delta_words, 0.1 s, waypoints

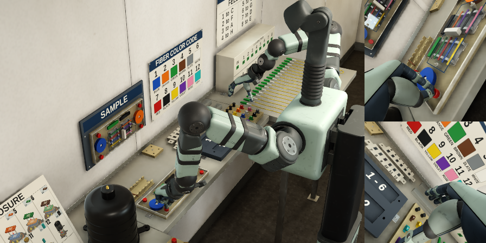R 221 1016 1863, -1 100 0, -85 0 52, 81, tips 13 -10 103, 18 89 104, 3 90 105, -11 90 102. L -79 1159 1350, -5 100 5, 68 7 -73, 0, tips 11 -38 103, 15 -45 106, 6 -37 56, -8 -35 51. Base. Camera 1194, -1 52 85, 100 2 0

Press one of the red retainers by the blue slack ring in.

R left 5 down 1 away 1 tipaway 0 L left 4 up 7 tipnear 1t502496500i500510497m500500500r500500500 B501500500
